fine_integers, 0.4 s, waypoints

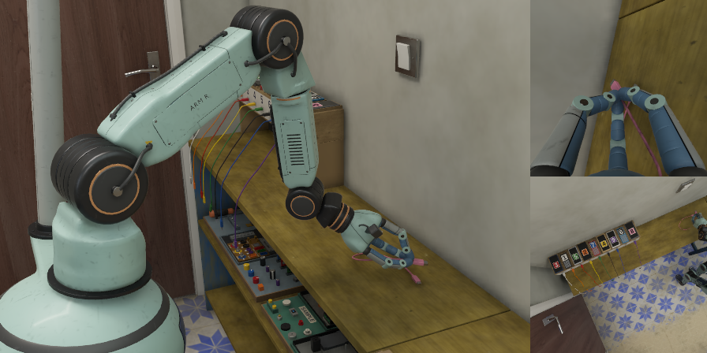R 564 -18 820, 71 -44 -55, -47 29 -83, 0, tips 0 -4 146, 8 3 147, -7 2 147. Base. Camera -145 -904 1460, 38 85 -37, 90 -43 -5
56382,-1754,81962,-11818,21171,-11331,0,0,-442,14577,783,276,14653,-707,217,14657,0,0,0

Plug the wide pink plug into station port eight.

56398,-1625,82902,-11814,21168,-11340,0,0,114,14302,-292,-155,14097,315,-216,14099,-1,-3,-1
